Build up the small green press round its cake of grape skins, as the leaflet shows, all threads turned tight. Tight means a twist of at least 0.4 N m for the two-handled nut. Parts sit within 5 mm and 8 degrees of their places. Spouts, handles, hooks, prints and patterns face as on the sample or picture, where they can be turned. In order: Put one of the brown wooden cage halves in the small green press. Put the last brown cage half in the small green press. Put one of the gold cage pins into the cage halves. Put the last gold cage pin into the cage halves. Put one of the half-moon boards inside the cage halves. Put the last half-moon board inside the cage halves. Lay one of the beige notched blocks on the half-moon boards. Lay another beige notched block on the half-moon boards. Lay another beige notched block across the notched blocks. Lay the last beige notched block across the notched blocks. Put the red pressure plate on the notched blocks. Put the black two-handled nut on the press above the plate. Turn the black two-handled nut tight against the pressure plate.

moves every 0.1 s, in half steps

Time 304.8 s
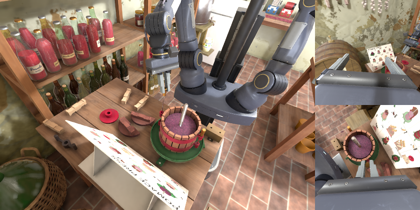C546 R515604360519592466413500451013e526532452 L626563323413507452453514587110e658533423

R500514500
R500512502
R500508502
hold
hold
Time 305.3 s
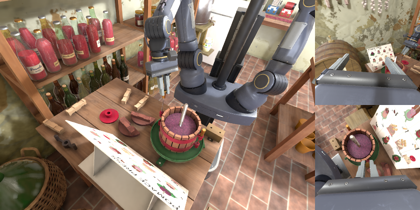C546 R515607360519592466413500451013e526532451 L626563323413507452453514587110e658533423

hold
R502508500
R502520500
R500528502
R500532502
R500538502
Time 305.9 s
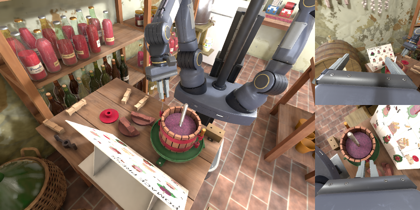C546 R515612360519592466413500451013e525532450 L626563323413507452453514587110e658533423

R502542502
R500540500
R500536500
R500532502
R502528502
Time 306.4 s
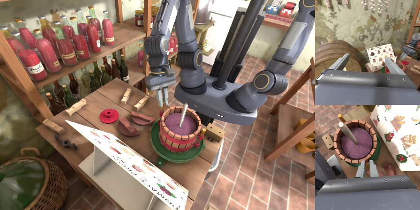C546 R515623360519592466413500451013e522532446 L626563323413507452453514587110e658533423

R500524502
R500524502
R500522500
R502518500
hold
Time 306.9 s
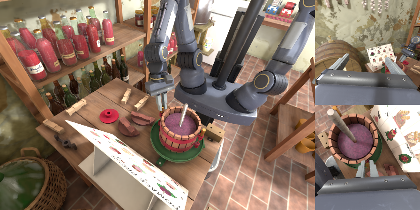C546 R515629359519592466413500451013e520533443 L626563323413507452453514587110e658533423

R500502502
hold
hold
R500502502500500500512
hold
hold
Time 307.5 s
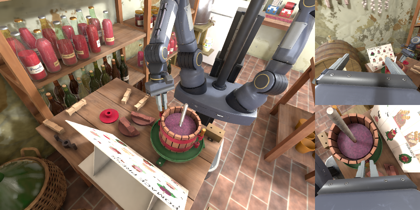C546 R515629360519592466413500451014e520533443 L627563323413507452453514587110e658533423

hold
hold
hold
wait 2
R496480508
R493458514
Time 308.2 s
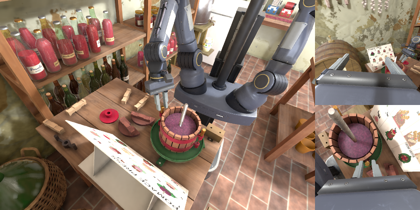C546 R515628360519592466413500451025e521533444 L626563323413507452453514587110e658533423

R493444514500500502500
R490442510502500504519
R480450503510496508500
R468468497518494511500
R458494492525492517500
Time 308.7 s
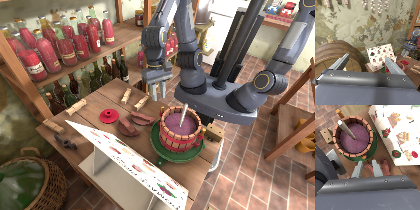C546 R509616362513596475414498448036e523532447 L626563323413507452453514587110e658533423

R452514490529492521500
R450528490531492521500
R450538490531490521500
R450546490529490521500
R450552490529490523500e465528425
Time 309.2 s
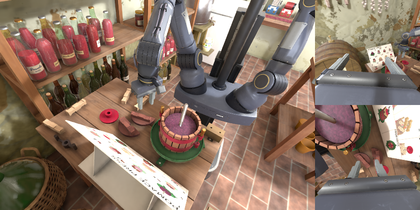C546 R495625359495600502420497441044e514536430 L626563323413507452453514587110e658533423

R450560490529490523500
R450570490531492523500
R452582490529492521500
R456586492525492519500
R466580495519492515500
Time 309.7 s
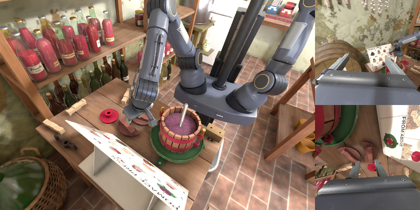C546 R482645356476593527425499434044e507547407 L626563323413507452453514587110e658533423

R478568497512496509500
R490546500506498506500
R498530500
R500514502
R500506502
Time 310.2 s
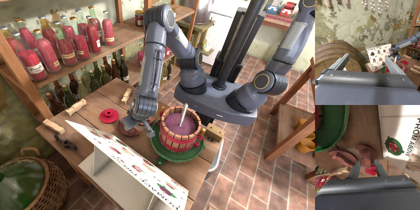C546 R480655355472591530426500433044e506553399 L626563323413507452453514587110e658533423

hold
hold
hold
R496516506
R491534512
R487542517
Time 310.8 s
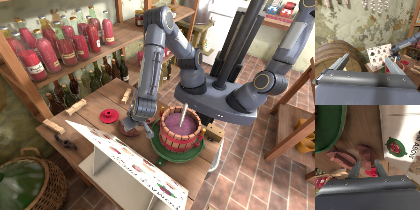C546 R479659356472591530426500433044e505555398 L626563323413507452453514587110e658533423

R489540516
R491536514
R491532514
R494518508
hold
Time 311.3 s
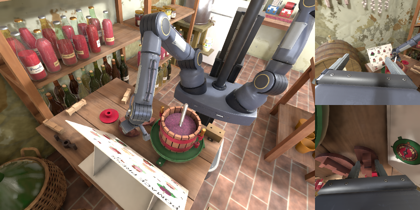C546 R477668360472591530426500433044e502558396 L626563323413507452453514587110e658533423

hold
R500498500500500500460
R500498500500500500460
R502498502500500500460
R502498502
R500498502500500500468
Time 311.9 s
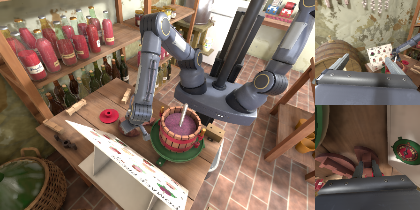C546 R477668359472591530426500433021e502558396 L626563323413507452453514587110e658533423

hold
hold
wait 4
R502486502
R502470502500502500500
R504446508500504500500
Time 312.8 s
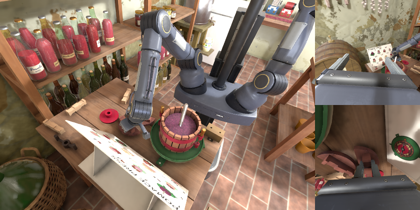C546 R477664360473591531425500433021e503557397 L626563323413507452453514587110e658533423

R507426514500510500500
R515406527500520500500
R524398541500530500500
R530402553500540500500
R537410561502550500500
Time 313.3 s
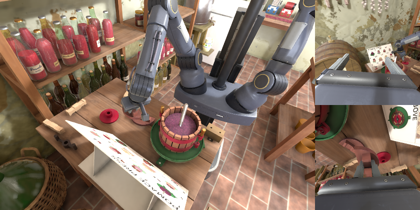C546 R482639369481591536411499455021e508545411 L626563323413507452453514587110e658533423

R543422562502558500500
R544434558502560500500
R546446552500560500500
R546454546500562500500
R546460540502562500500
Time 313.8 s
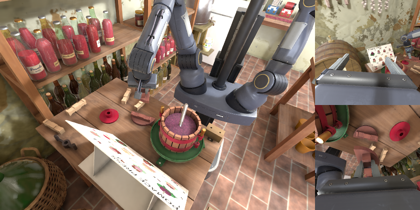C546 R494624383503591540400499508021e514537425 L626563323413507452453514587110e658533423

R545464532502560498500
R547468526500560498500
R547472520500562500500
R547476512502560500500
R546480506502560500500
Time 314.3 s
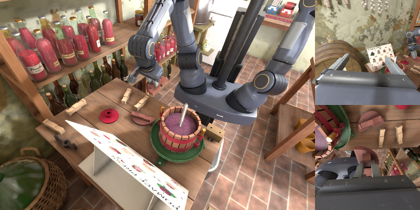C546 R506617388524591533419500559021e519534434 L626563323413507452453514587110e658533423

R546482500500562500500
R546484494498560500500
R545488486500560500500
R545490480500560500500
R543492472500558498500
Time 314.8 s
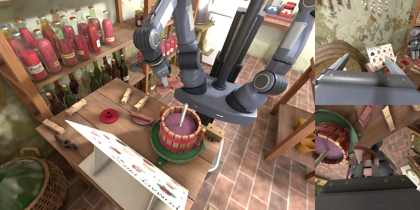C546 R518614385538591515463500593021e522532443 L626563323413507452453514587110e658533423

R545494468500560498500
R544498462500560500500
R542500456500560500500
R542502448500562500500
R542506444500560500500
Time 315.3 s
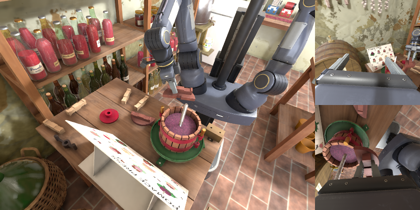C546 R529614373540591493518499598021e524532447 L626563323413507452453514587110e658533423

R543512438498560500500
R539516436498558500500
R532520445500546500500
R522520461500532500500
R513520477500520500500
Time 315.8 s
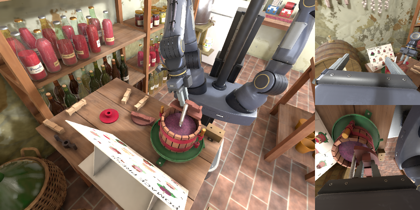C546 R538619359534591478556499583021e524531443 L626563323413507452453514587110e658533423

R506514490
R500508498498502500500
R500502500
hold
R500498500500500500500
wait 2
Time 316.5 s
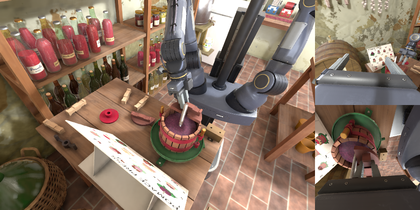C546 R538621358534591476558500582021e524531441 L626563323413507452453514587110e658533423

R494506494
R489512486
R487518487
R492522490500502502500
R496526496
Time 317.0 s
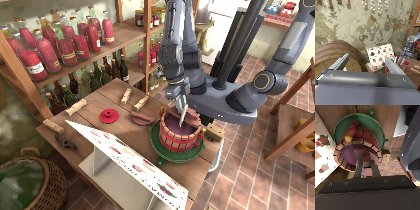C546 R536625356533591477558500581021e523532437 L626563323413507452453514587110e658533423

R500526500500500500500
R500526502
R500524502
R500520500
R500514500
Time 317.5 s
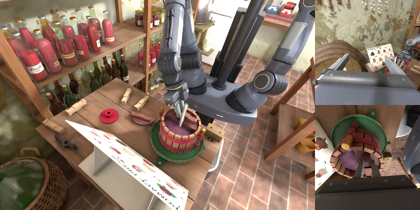C546 R535632355533591477558500581021e521533433 L626563323413507452453514587110e658533423

hold
hold
hold
R500502502502500502510
R500502502502500502509
hold
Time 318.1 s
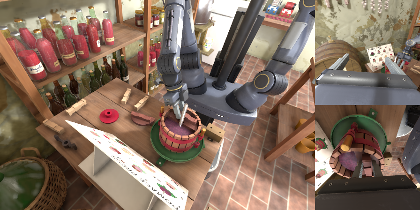C546 R535633355533591477558500581031e521533432 L626563323413507452453514587110e658533423

R502500502
hold
hold
hold
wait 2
R492480506
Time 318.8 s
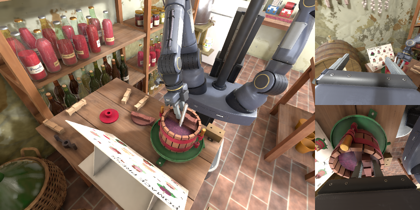C546 R536633355533592477558500581030e521533432 L626563323413507452453514587110e658533423

R486458511
R483438515
R481428515500498500514
R473432515500496500500
R463448520500494500500
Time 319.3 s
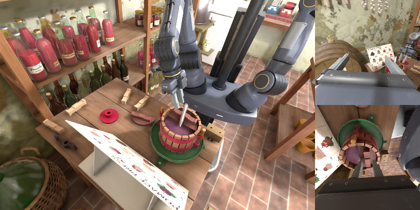C546 R531618358533592477557500582030e524532442 L626563323413507452453514587110e658533423

R443476528500492500500
R425502535500488500500
R414528542500486500500
R412548544500486500500
R416560542500486500500
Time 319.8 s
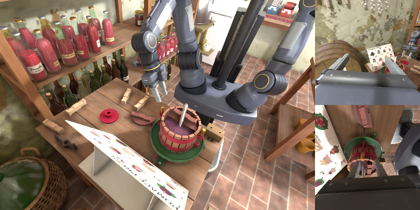C546 R511620367535591481548500587044e522532442 L626563323413507452453514587110e658533423

R416566542500486502500
R420572539500486502500
R423576537500488502500
R427582537502488502500
R435582533502490502500
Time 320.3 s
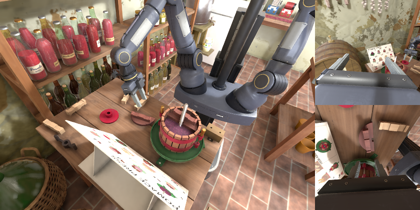C546 R490640377537592485538500593044e511538430 L626563323413507452453514587110e658533423

R451574524500492502500
R467560517500494502500
R480544511
R492526504
R498512502
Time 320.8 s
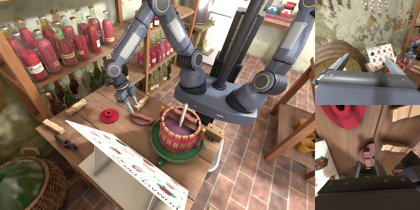C546 R482654381537592487533500594044e502545424 L626563323413507452453514587110e658533423

R502504502500500500500
hold
R502500500
hold
hold
R508514500
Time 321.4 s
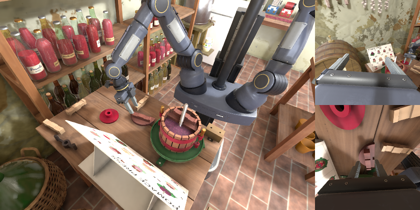C546 R482655381537592487533499594044e502545423 L626563323413507452453514587110e658533423

R516532495
R520544495
R518540495498500500500
R516536495e482518493
R514532495
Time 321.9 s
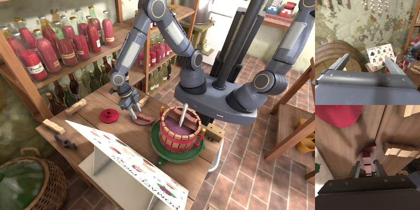C546 R486665380537592487533500594044e498549420 L626563323413507452453514587110e658533423

R508518498
R504506500
hold
R502498502500500500460
R502498502500500500460
R502498502500500500460
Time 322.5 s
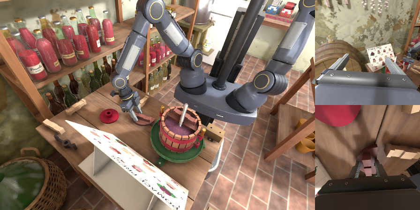C546 R487668379537592487533500594044e497550419 L626563323413507452453514587110e658533423

hold
R500498500500500500462
hold
hold
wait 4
R502486502
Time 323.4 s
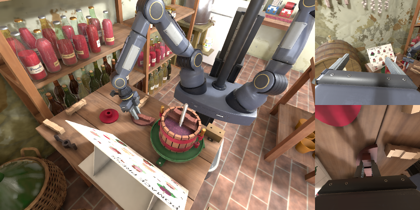C546 R487668379537592487533500594021e497550419 L626563323413507452453514587110e658533423

R502470500
R500448498
R498430494
R493412478500502500500
R488408460
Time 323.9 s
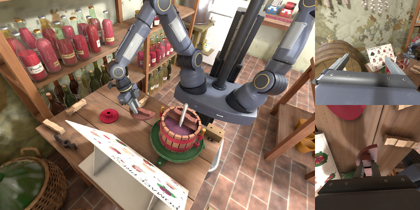C546 R486651376537592487534500594021e503544424 L626563323413507452453514587110e658533423

R484412443500504500500
R481422431500506500500
R483430421500508500500
R488436414500508500500
R496442412498508500500
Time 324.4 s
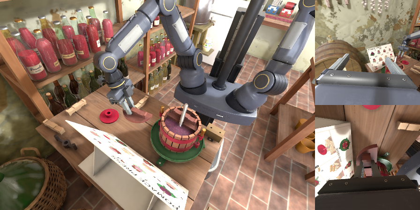C546 R482632356536592485540499592021e506543419 L626563323413507452453514587110e658533423

R506444412498510500500
R525450417500512500500
R543456426500512500500
R564464443498512500500
R582470461498512500500
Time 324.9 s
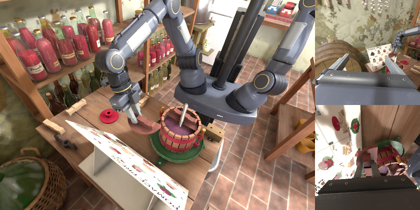C546 R492621337534592481549500587021e510543411 L626563323413507452453514587110e658533423

R595478482498512500500
R602486498500510500500
R604494510500510500500
R601500518500508500500
R579506519500506498500
